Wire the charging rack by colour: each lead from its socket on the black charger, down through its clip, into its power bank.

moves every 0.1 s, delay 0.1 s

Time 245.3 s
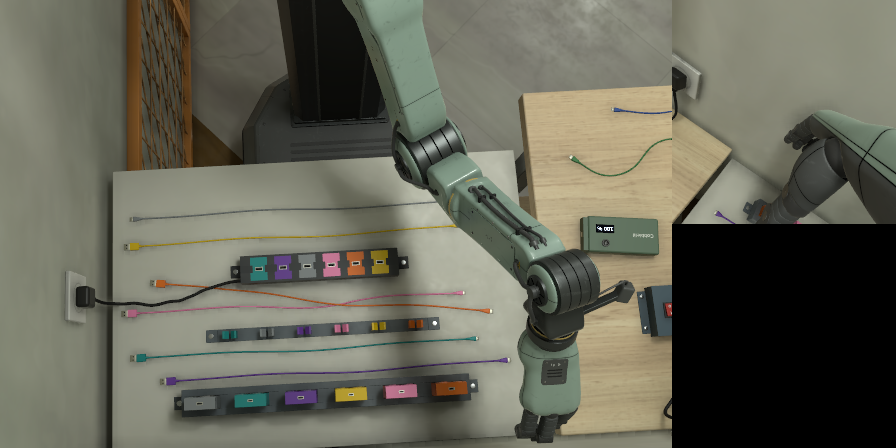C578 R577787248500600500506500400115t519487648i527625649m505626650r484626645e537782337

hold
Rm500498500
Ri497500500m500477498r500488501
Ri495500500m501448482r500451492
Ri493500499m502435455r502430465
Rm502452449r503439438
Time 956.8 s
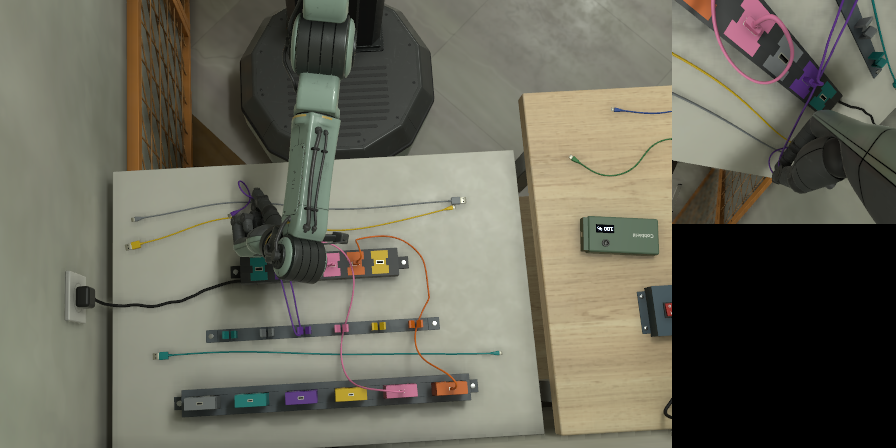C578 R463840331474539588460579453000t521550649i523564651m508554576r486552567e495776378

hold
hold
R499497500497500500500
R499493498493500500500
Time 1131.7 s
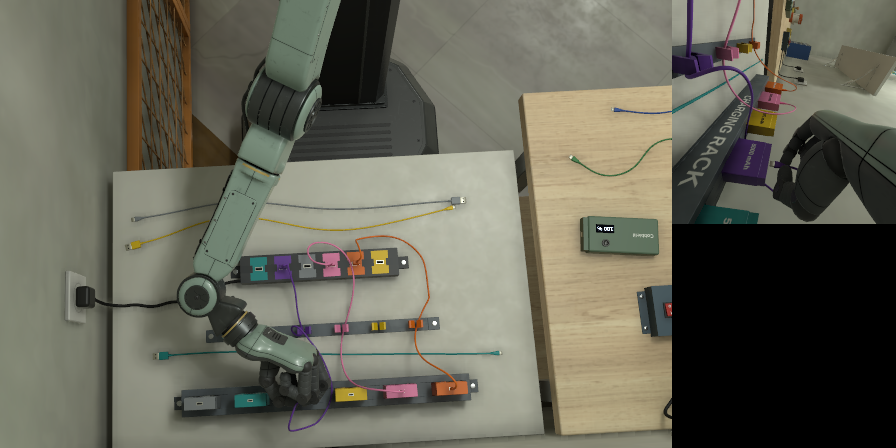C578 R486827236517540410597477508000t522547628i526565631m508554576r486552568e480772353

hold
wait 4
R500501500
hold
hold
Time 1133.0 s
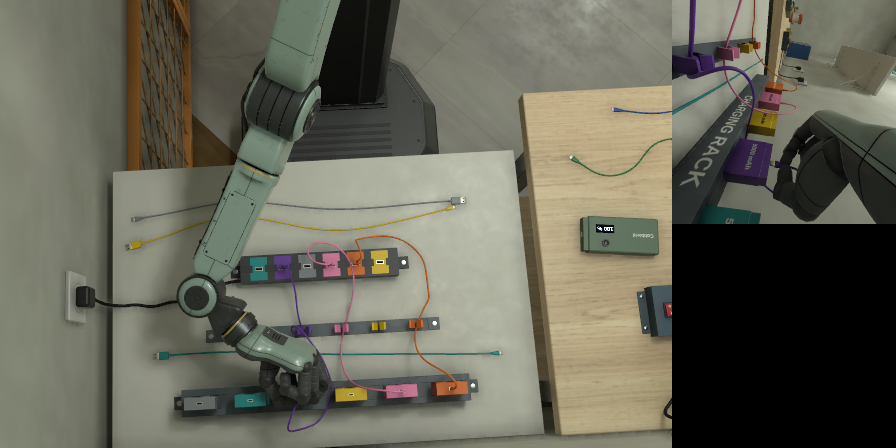C578 R486827236517540410597477508000t522547628i526565631m508554576r486552568e480772353

R500502501
hold
R500502500
R500503500
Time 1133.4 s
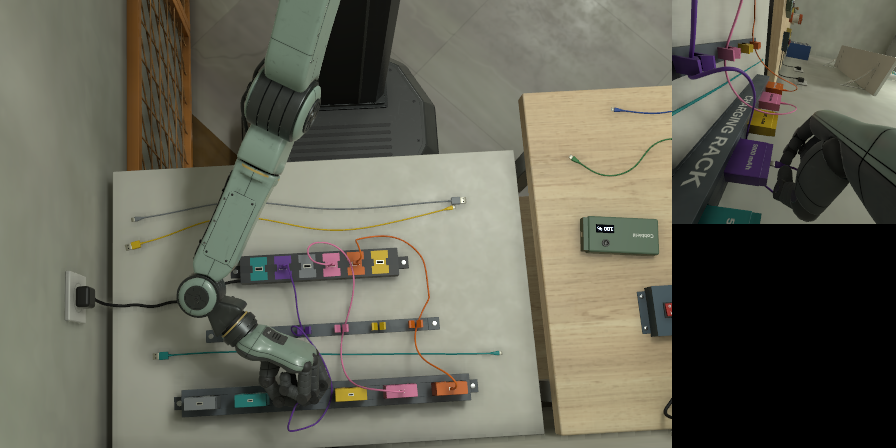C578 R485827236517540410597477508000t522547628i526565631m508554576r486552568e480772353

hold
hold
hold
R500502501503500500500t502510495i501489494m500500499
R500502501505500500500t502511494i501489493
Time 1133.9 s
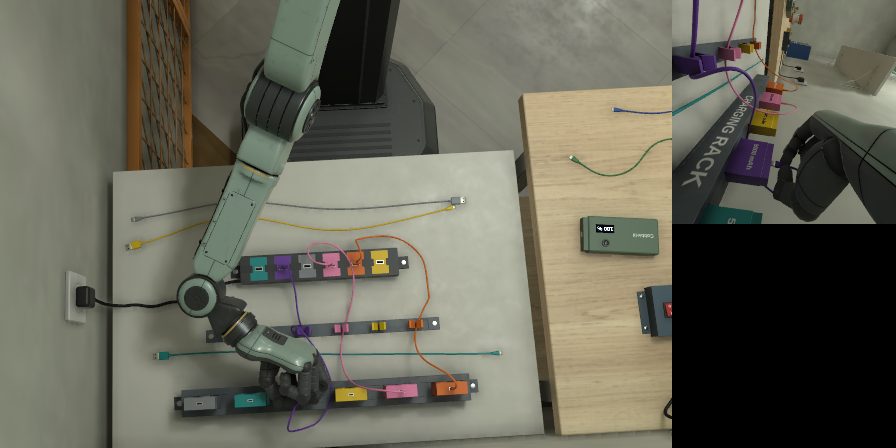C578 R485827236517541410597477508000t522547628i526565631m508554576r486552568e480772353

R500503501505500501500
R500502502506500501500
R500502502506500500500
R500503501505500500500
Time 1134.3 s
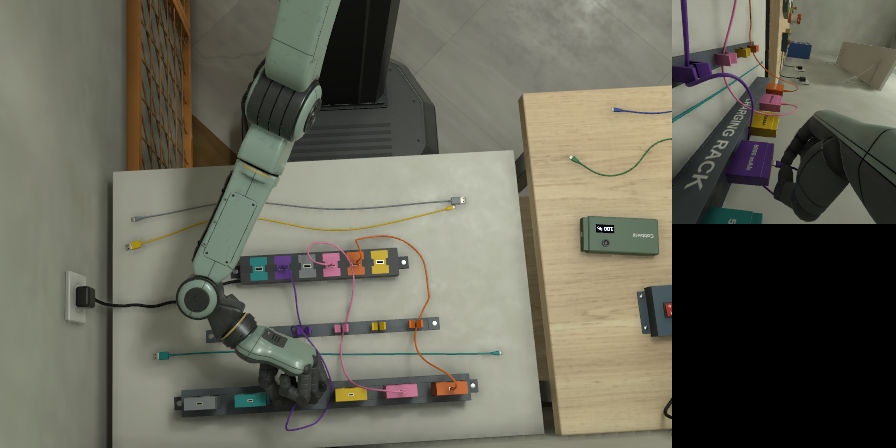C578 R485828237517549414597477506000t521548628i525565631m508554575r486552568e480772353

R500503501
hold
hold
hold
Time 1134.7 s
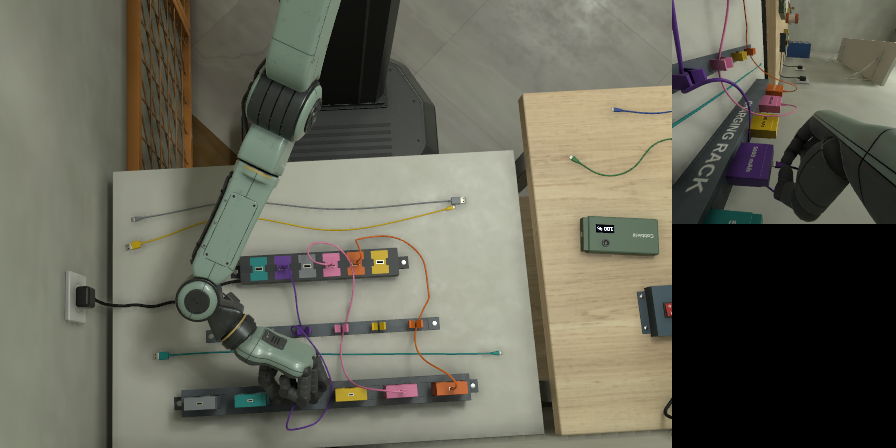C578 R485828237517551416597477505000t521548628i525565631m508554575r486552568e480772353

R501503502
hold
hold
R500504502
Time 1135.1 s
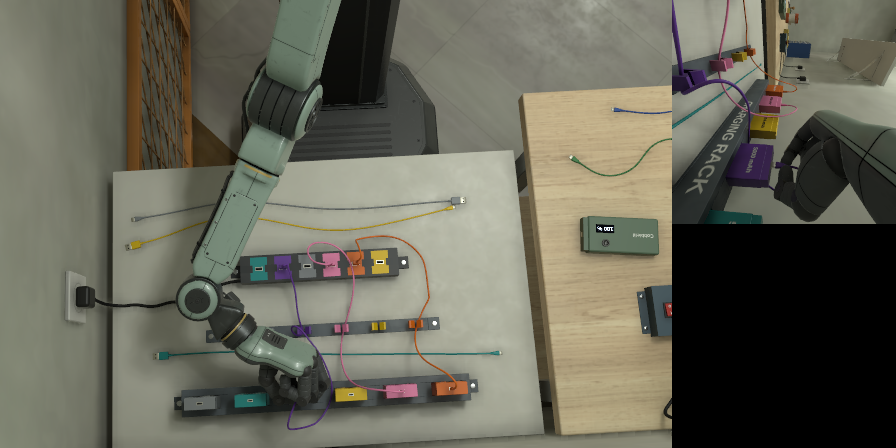C578 R485828237517551416597477505000t521548628i525565631m508554575r486552568e481772353

hold
hold
hold
hold
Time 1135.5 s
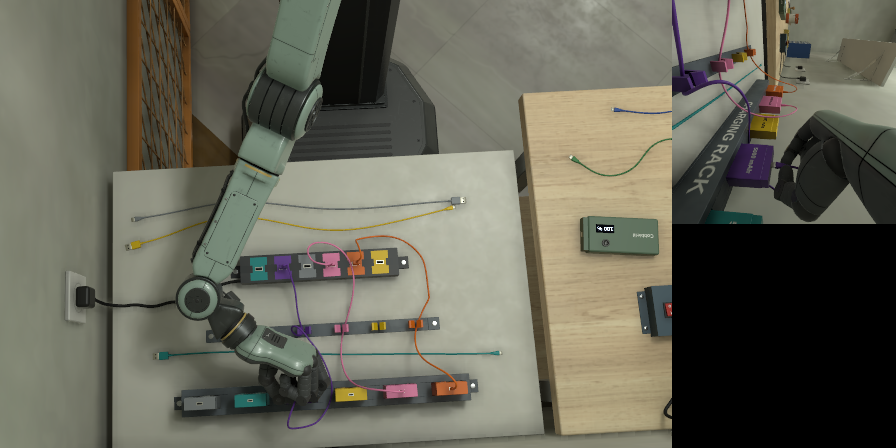C578 R485828237517551416597477505000t521548628i525565631m508554575r486552568e481772353

Rt503512494i503487493
R501504501i503486492
hold
R500505502
hold
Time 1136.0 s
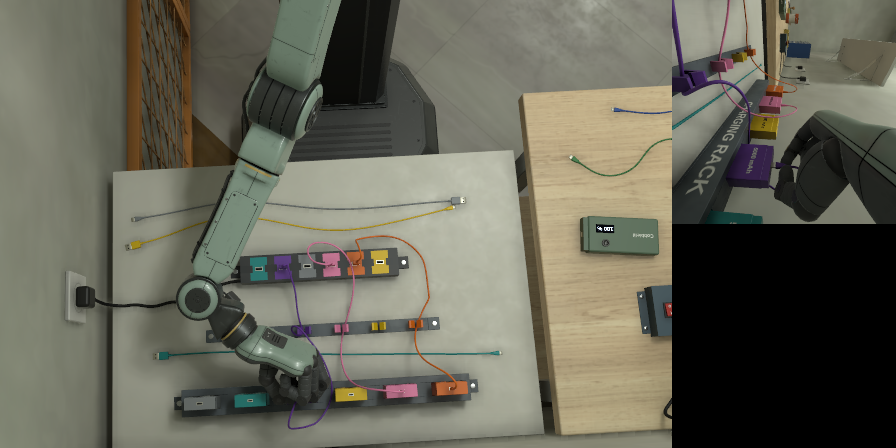C578 R485828237517551416597477505000t521548627i525565631m508554575r486552568e481772353

hold
R501505501
hold
hold
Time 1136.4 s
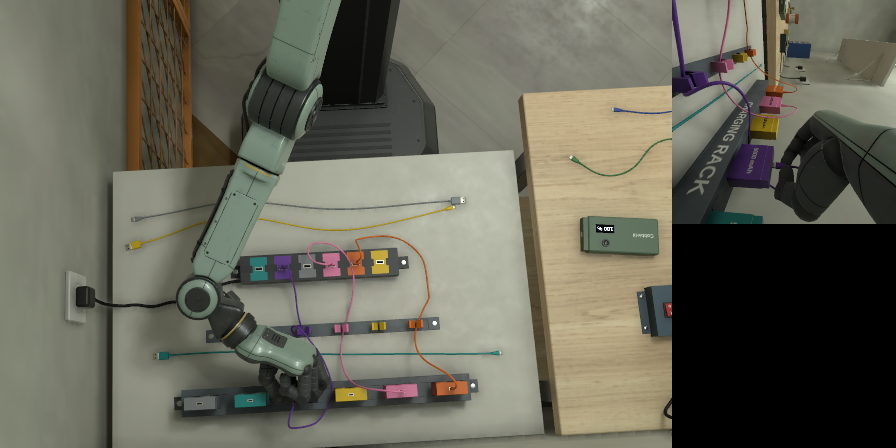C578 R485828238517551416597477505000t520548627i525565631m508554575r486552568e481772354

R500505501
hold
hold
Rt504513493
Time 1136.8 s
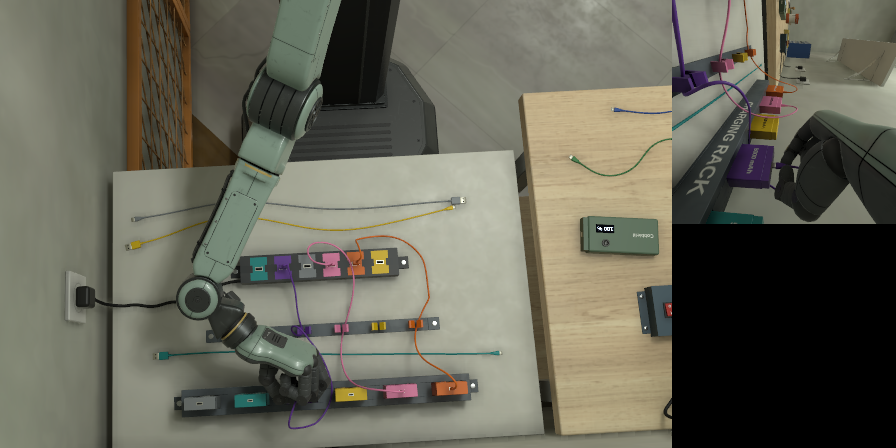C578 R485828237517551416597477505000t520548627i525565631m508554575r486552568e481772353

R500506501i503485491
hold
hold
R500506501
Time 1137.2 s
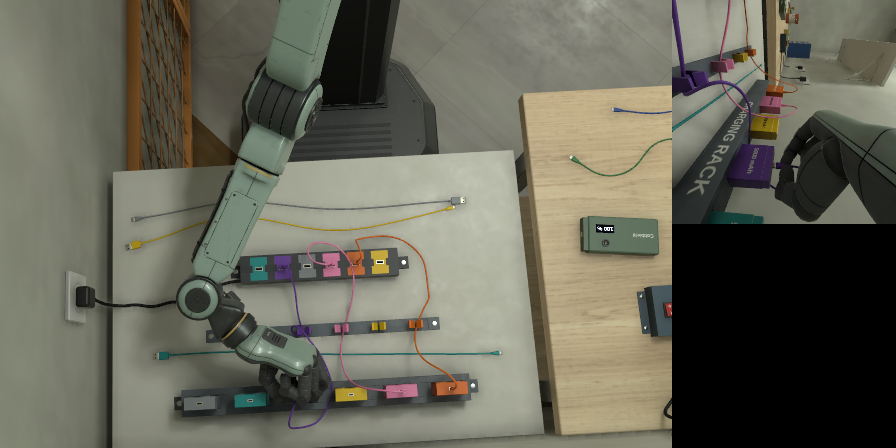C578 R485828237517551416597477505000t520548627i525565631m508554575r486552568e480772353

R499507501
R499507501501500498500
R499506502501500497500
R499506501500500497500
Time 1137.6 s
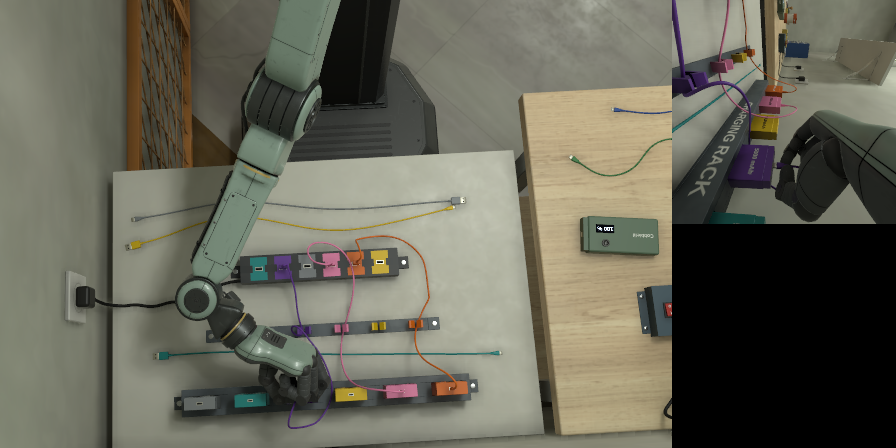C578 R485829238518551416596474505000t520549627i525565631m508554575r486552568e480772353

hold
R500506501500500502500
R501506501500500505500
R501506501500500506500
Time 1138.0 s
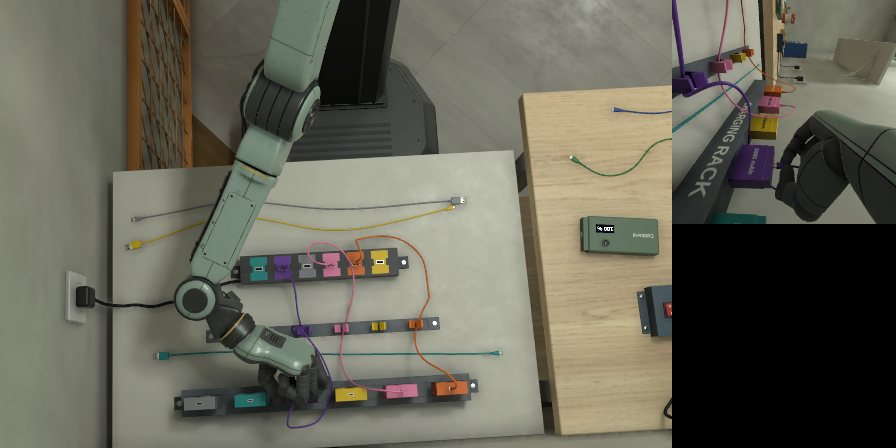C578 R485829237517551416597476505000t520549627i525565631m508554575r486552568e480772353

R501506501500500505500
R500506501500500503500
hold
R499506501500500498500
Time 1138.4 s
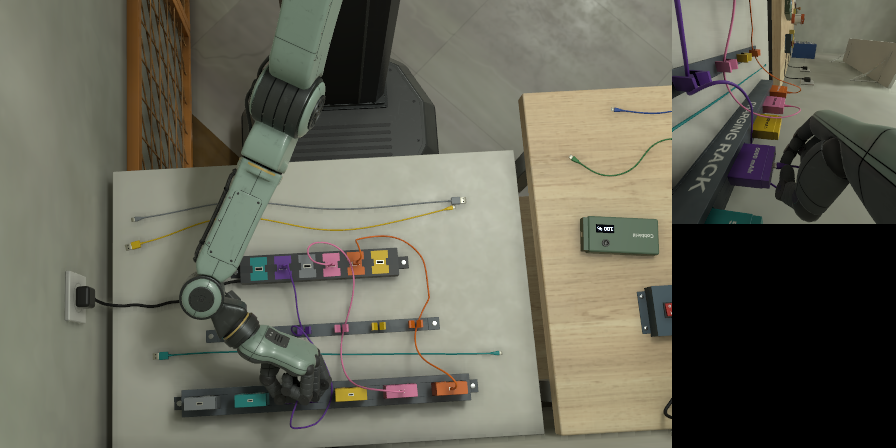C578 R486829238514552416598481505000t520549627i525565631m508554575r486552568e482773354

R499506501501500496500
R498506501501500497500
R499506501
hold
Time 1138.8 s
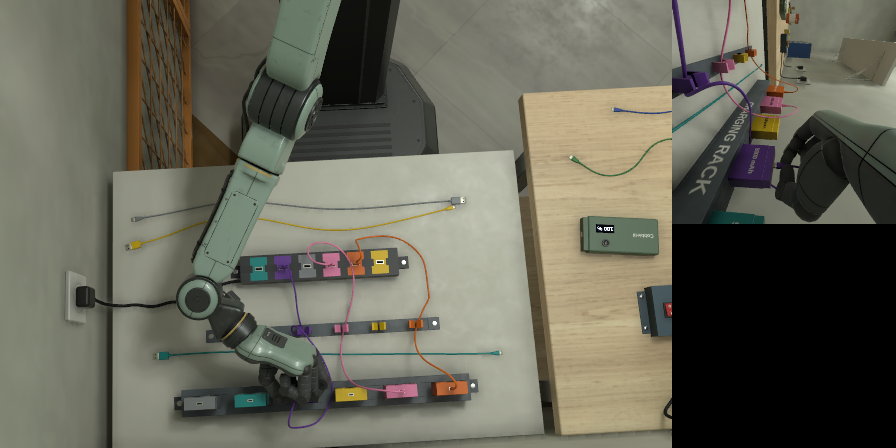C578 R485829238516551416597477505000t520549627i525565631m508554575r486552568e480772353

hold
R500506501500500499500
R500507501500500498500
R499507501501500497500
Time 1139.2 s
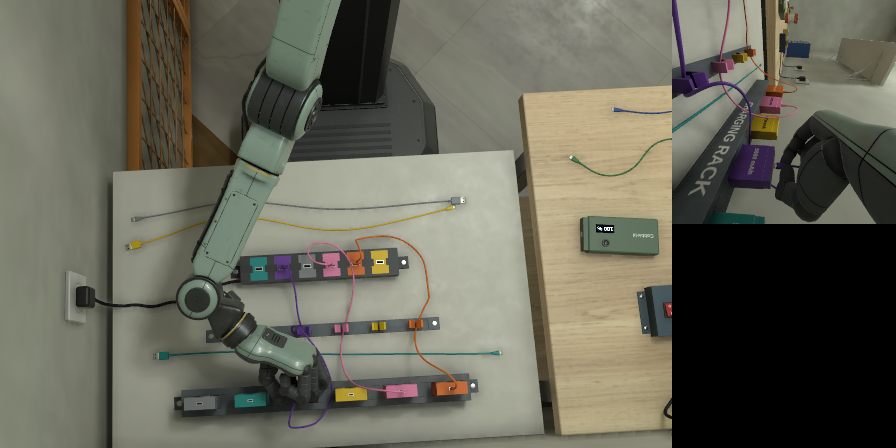C578 R485829238518551416597475505000t519549627i525565631m508554575r486552568e480772353

R499507501501500496500
R500507500500500497500
R500507500500500497500
R500507501501500497500
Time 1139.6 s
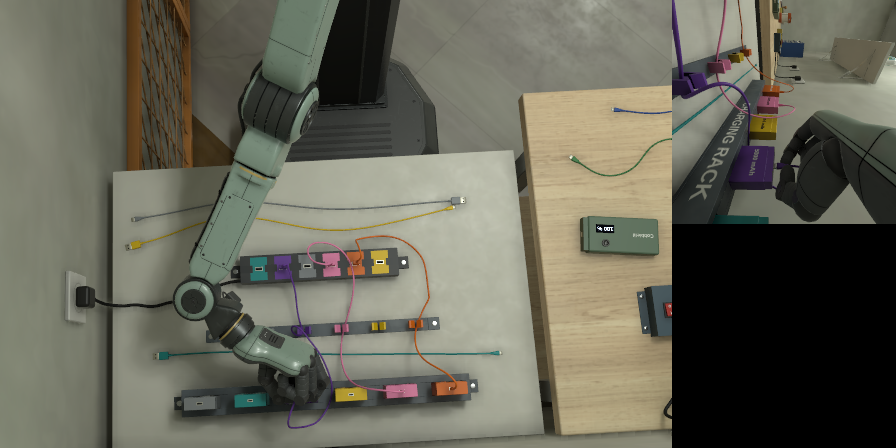C578 R485829237520550416595470505000t519549626i525565631m508554575r486552568e479770351

R499507501501500497500
R499507501500500497500
hold
R501507501500500501500
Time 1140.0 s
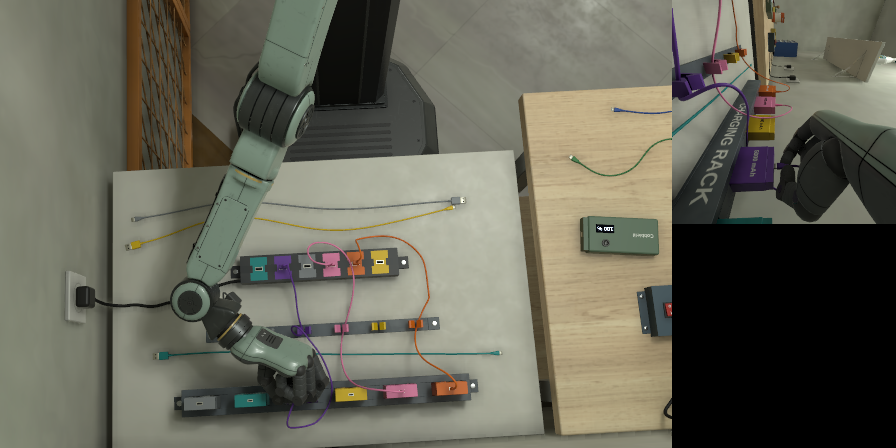C578 R485829237522550416594466505000t519549626i525565631m508554575r486552568e477769349

R501507502500500504500
R501506502500499506500
R501506501500500506500
hold
